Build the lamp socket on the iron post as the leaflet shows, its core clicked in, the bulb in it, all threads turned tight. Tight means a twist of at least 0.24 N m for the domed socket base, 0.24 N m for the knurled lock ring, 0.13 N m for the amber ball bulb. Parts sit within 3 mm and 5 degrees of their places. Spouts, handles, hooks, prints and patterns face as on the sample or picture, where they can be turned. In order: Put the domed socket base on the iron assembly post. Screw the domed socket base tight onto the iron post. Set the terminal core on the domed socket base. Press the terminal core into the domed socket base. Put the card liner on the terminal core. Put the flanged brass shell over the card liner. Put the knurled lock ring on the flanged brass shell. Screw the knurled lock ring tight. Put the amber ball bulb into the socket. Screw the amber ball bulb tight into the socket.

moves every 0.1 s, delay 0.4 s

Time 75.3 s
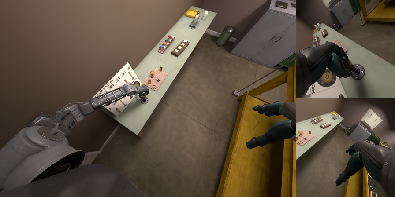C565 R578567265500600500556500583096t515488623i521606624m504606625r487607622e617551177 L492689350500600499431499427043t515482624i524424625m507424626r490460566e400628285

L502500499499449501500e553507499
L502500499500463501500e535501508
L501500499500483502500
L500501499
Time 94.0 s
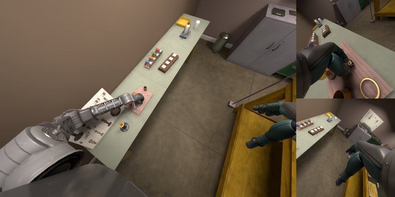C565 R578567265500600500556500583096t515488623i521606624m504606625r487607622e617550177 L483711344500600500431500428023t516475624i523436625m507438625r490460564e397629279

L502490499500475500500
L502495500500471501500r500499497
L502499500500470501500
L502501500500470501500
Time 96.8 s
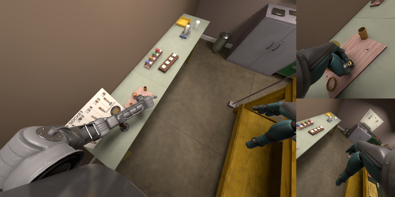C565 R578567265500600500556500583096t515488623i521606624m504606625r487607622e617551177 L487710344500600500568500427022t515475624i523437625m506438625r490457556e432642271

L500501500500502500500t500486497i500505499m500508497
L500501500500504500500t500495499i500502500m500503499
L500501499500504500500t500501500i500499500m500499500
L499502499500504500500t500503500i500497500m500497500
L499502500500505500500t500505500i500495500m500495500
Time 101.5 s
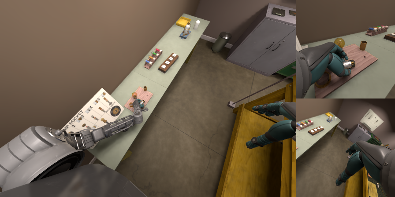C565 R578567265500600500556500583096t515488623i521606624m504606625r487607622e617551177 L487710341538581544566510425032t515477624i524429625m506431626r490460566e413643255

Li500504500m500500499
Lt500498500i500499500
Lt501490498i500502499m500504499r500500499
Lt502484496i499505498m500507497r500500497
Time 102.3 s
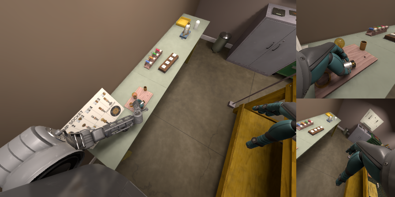C565 R578567265500600500556500583096t515488623i521606624m504606625r487607622e617551177 L487710340538581544566510425023t515474624i524436625m506436625r490460565e413643255

L499476500496505504500t501483495m499509496r500500497e486495506
L498473499492510508500e480492513
L497474499490515513500t501482495i499508497m499510496r500499497
L498478497489519516500
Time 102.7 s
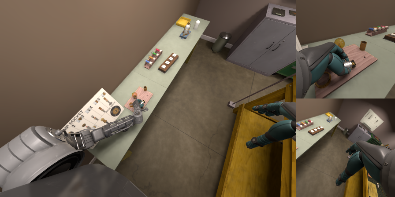C565 R578567265500600500556500583096t515488623i521606624m504606625r487607622e617550177 L487709340538581544566510425022t515473624i524437625m507436625r490460562e413643255

L499482496489520518500
L498484496490520519500r500499499
L499485495491520520500
L499486495493520520500e496490526
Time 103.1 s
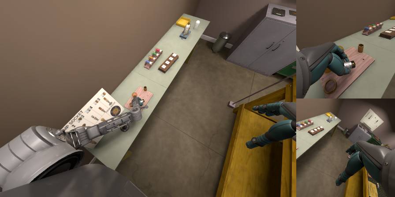C565 R577567265500600500556500583096t515488623i521606624m504606625r487607622e617551177 L486698339531591529551510415021t515473624i523437625m506437625r490459558e404639262

L499487495495520520500r500499499
L499488494496520521500
L500488493498520521500
L500488493500520521500
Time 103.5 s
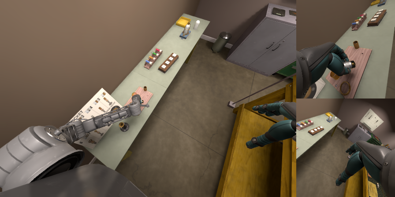C565 R578567265500600500556500583096t515488623i521606624m504606625r487607622e617551177 L484692336513599511526508404021t515473624i523437625m506437625r490458557e402636269

L498488493501520521500
L499488493503520520500
L499489492505520520500
L498490491506519520500
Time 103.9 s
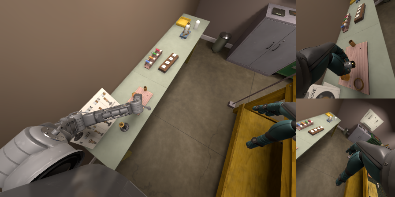C565 R578567265500600500556500583096t515488623i521606624m504606625r487607622e617550177 L483687334485599506495506400021t515473624i523437625m506437625r490457556e401632278

L498489491507519519500
L498489491508520518500
L496490491510520517500
L496491492511519516500
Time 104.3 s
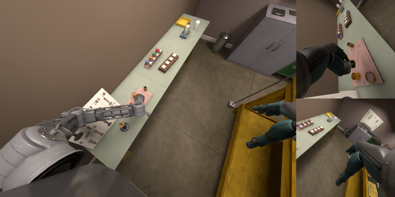C565 R577567265500600500556500583096t515488623i521606624m504606625r487607622e617550177 L481682331460590519465504406021t515473624i523437625m506437625r490457556e402630284

L497493494509515512500e494492507
L498496495506510508500e496493506
L499498498503505504500
L500499499
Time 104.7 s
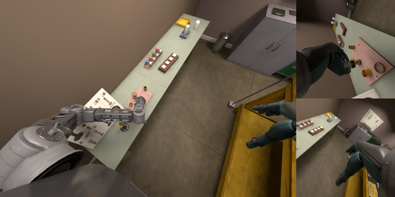C565 R577567265500600500556500583096t515488623i521606624m504606625r487607622e617550177 L479677328446573542439501421021t515473624i523437625m506437625r490457556e400627287

hold
hold
B496500500
B486499500
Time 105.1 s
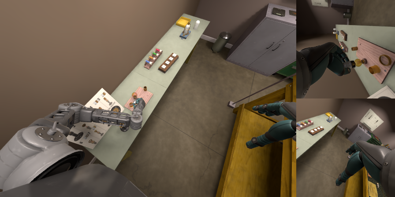C565 R577567265500600500556500583096t515488623i521606624m504606625r487607622e617550177 L478674327445561558427500432021t515473624i523437625m506437625r490457556e398624289

B471499500
B457499500
B446498500
B440497499
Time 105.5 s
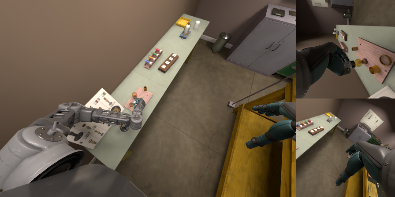C565 R578567265500600501556499583096t515488623i521606624m504606625r487607622e617551177 L478674327445561558427500431021t515473624i523437625m506437625r490457556e398624289

B439497499
L500500500501500500500 B442498500
B449498500
B460498500
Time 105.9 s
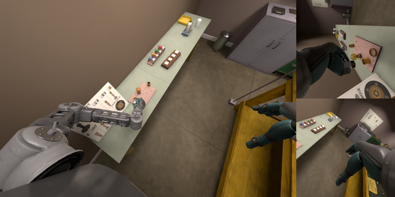C565 R578567265500600500556500583096t515488623i521606624m504606625r487607622e619551180 L478674327445561558427500431021t515473624i523437625m506437625r490457556e400624292

B474499500
hold
hold
hold
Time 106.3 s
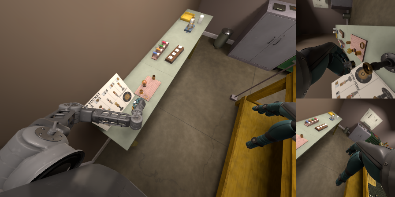C565 R577567265500600500556500583096t515488623i521606624m504606625r487607622e617550177 L478675326445560558427500431021t515473624i523437625m506437625r490457556e399624289

hold
hold
hold
L500507500
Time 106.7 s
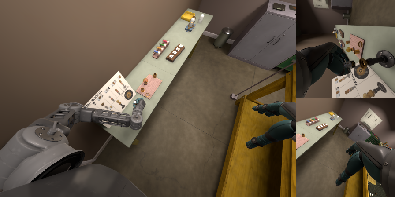C565 R578567265500600501556499583096t515488623i521606624m504606625r487607622e617551177 L478674327446560558427500431021t515473624i523437625m506437625r490457556e398624289

L499512500
L499510500
hold
hold
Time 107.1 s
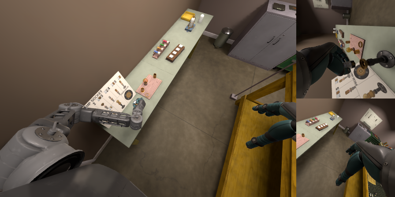C565 R578567265500600500556500583096t515488623i521606624m504606625r487607622e617551177 L478675327445560558427500431021t515473624i523437625m506437625r490457556e399624289

hold
hold
hold
L500500501
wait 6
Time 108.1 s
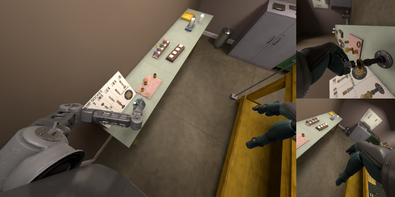C565 R578567265500600500556500583096t515488623i521606624m504606625r487607622e617551177 L478678327445560558427500431021t515473624i523437625m506437625r490457556e399625289

L499502498496500499500
L498504496493500499500
L497505496493500499500
L499505498495500499500t500482495
L499504499
L499503500
L499503501
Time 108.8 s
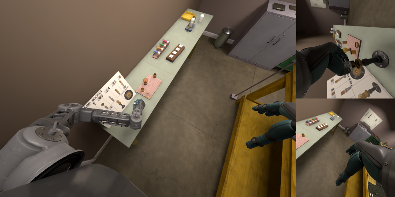C565 R577567265500600500556500583096t515488623i521606624m504606625r487607622e617551177 L477679326446565554427496432021t515473624i523437625m506437625r490457556e398624289

L500504502
L500505501
L501506500
L500505499
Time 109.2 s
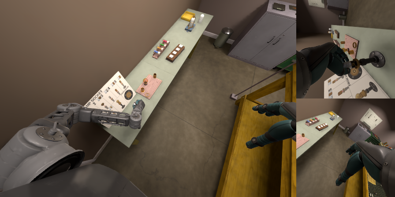C565 R578567265500600500556500583096t515488623i521606624m504606625r487607622e617551177 L477681325446566552427495432021t514473624i523437625m506436625r490457556e397624288

hold
L500500500
hold
Lt501487497i499506498m500508497
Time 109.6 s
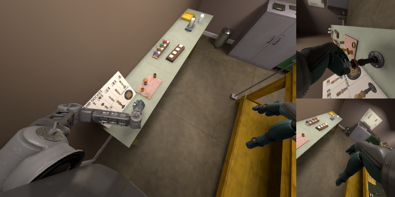C565 R578567265500600500556500583096t515488623i521606624m504606625r487607622e617551177 L477683326446566552427495432021t514473624i523437625m506436625r490457556e398625288

L500500500499501501500t500495499i500502499m500503499
L500500500498503502500t500501500i500499500m500499500
L500500500497503503500t500503500i500497500m500497500
L500500500497502502500t500504500i500495500m500495500
L500499501496496498500t501509500i500489501m500488500r500502504
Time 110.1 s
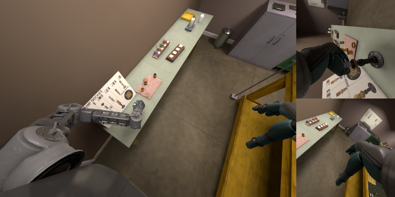C565 R577567265500600500556500583096t515488623i521606624m504606625r487607622e617551177 L477683326446566552427495432022t514473624i523437625m506436625r490457556e398625288

L499499502494489494500t501506500m500491500r500503506
L499498503492481490500t501503500i500494500r500502507
L500497503491475486500r500500506
L499497503492472483500r500500504e506507494
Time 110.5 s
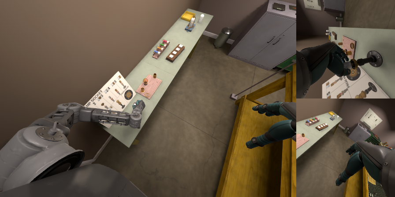C565 R578567265500600500556500583096t515488623i521606624m504606625r487607622e617551177 L477683326446567551425490434030t513477624i523433625m506432625r490457556e397624289

L498498503493471482500
L497497503495471481500r500500501
L497497502496471481500
L496498501498472481500
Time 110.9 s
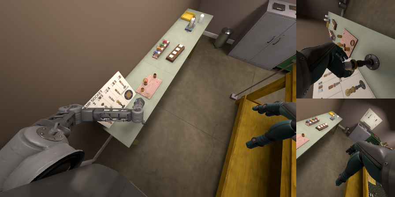C565 R578567265500600500556500583096t515488623i521606624m504606625r487607622e617551177 L477683326447581527446493416042t514482624i524425625m506424625r490460564e399626287

L496499502501472480500
L496499500503472481500
L496498500504474482500e496506481
L497499500504479486500
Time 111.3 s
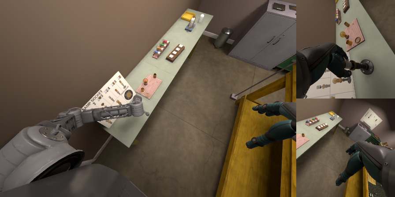C565 R578567265500600500556500583096t515488623i521606624m504606625r487607622e617551177 L477682326466594502484496401042t515482624i524425625m506424625r490460566e400629282

L497500500504485490500
L499500499503492495500
hold
hold
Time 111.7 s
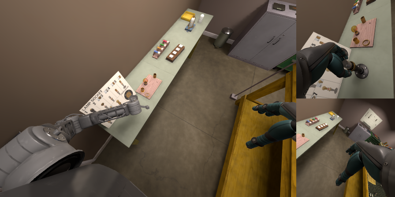C565 R578567265500600500556500583096t515488623i521606624m504606625r487607622e617551177 L476682326493600497522499402042t515482624i524425625m506424625r490460566e398632274

hold
hold
hold
hold
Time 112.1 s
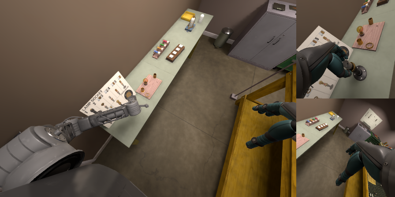C565 R578567265500600500556500583096t515488623i521606624m504606625r487607622e617551177 L476681326500600500531500405042t515482624i524425625m506424625r490460566e398634270

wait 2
Lt500495500i500504500m500505500
hold
Lt500495500i500504500m500505500
Lt500495500i500504500m500505500
Lt500496500i500504500m500505500
Lt500495500i500504500m500505500
Lt500495500i500504500m500505500
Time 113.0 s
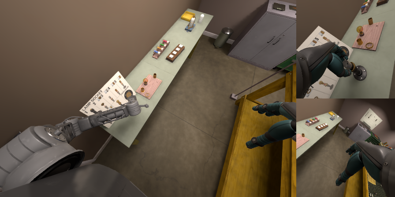C565 R577567265500600500556500583096t515488623i521606624m504606625r487607622e617551177 L476681326500600500531500405036t515479625i524428625m506428625r490460566e398634270

Lt500495500i500504500m500505500
Lt500500499i500504500m501500500
Lt501485495i499506498m500507497r500500499
Lt503469488i498513495m499514493r500500497
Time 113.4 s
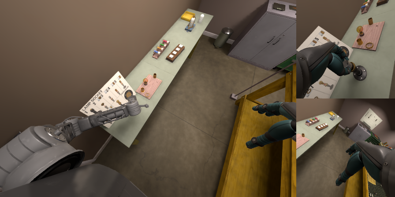C565 R577567265500600500556500583096t515488623i521606624m504606625r487607622e617551177 L476681326500600500531500405025t515474625i524432625m506434625r490460566e398634270

Lt504464485i498516494m499517492
L500501499t503472490i498513496m500514494r500500497
L500502499i498514496m500514494r500500497
L499504498t504472489
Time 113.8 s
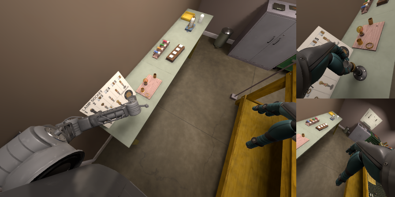C565 R577567265500600500556500583096t515488623i521606624m504606625r487607622e617551177 L476681326500600500531500405021t515471624i524435625m506436625r490460565e398634270

L499507497t504470487i497515495m499516493r500500497
L498510496t505466485i497517494m499518492
L498514495t506463482i496520493m499519491r500499497
L497517494m499520491
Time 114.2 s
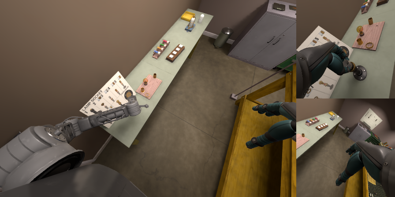C565 R577567265500600500556500583096t515488623i521606624m504606625r487607622e617551177 L476682326500600501531501405019t515469624i524435625m506436625r490460561e398634270

L497519492t505463481i497519493m500519491r500499498
L496521492m500519491r500499499
L496522491
Lr500499499
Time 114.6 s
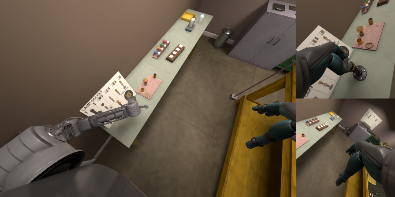C565 R577567265500600501556499583096t515488623i521606624m504606625r487607622e617551177 L476683326501600502531501405018t515469624i524435625m506436625r490459558e397634269

hold
hold
L497514494
L499507497
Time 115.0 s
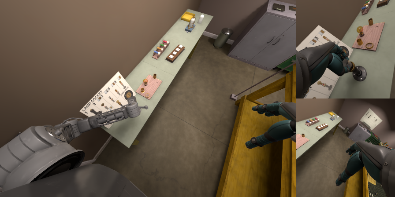C565 R578567265500600501556499583096t515488623i521606624m504606625r487607622e617551177 L476683326501600503531502405018t514468623i525435625m505436624r490458556e397634268

L499503498
L500499500
L501497501
L501496501499500500500
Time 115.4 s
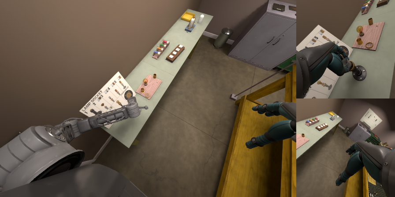C565 R578567265500600501556499583096t515488623i521606624m504606625r487607622e617551177 L476684325501600502531502405017t514467623i525434625m504436624r490457556e397634268

L501496501
hold
hold
hold
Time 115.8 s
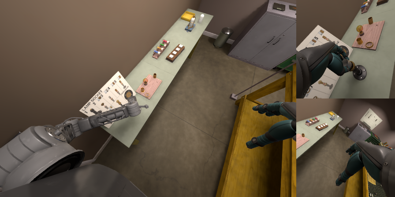C565 R577567265500600500556500583096t515488623i521606624m504606625r487607622e617550177 L476683326500600500531501405017t515467623i525434625m504436625r490457556e398634269

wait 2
L501497501500502500500t502481493i498510497m501510496e497497505
L501497501500504500500t500499500i500501500m500501500
L501497501500505500500t500502500i500498500m500498500
L501498501500505500500t500503500i500496500m499496500
L500499501500505500500t500511500i500490500m500490500r500501502
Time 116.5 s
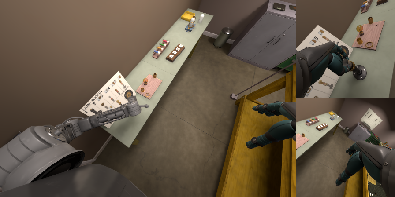C565 R577567265500600500556500583096t515488623i521606624m504606625r487607622e617550177 L476683326500600500531500405017t514467623i525434625m504436625r490457556e398634270

L499499500500505500500t501515500i499490500m501486499r500501505
L499493499t501512501i499494500m502492500r500501506
L499487500t500505501r500501506
L500483501r500501505
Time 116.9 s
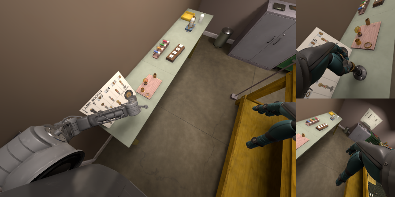C565 R577567265500600500556500583096t515488623i521606624m504606625r487607622e617550177 L476682326500600500525500403024t514471623i525432625m504433626r490457556e396632271

L500485500t500499500m501501500r500501504
L500490499
L500497500
hold
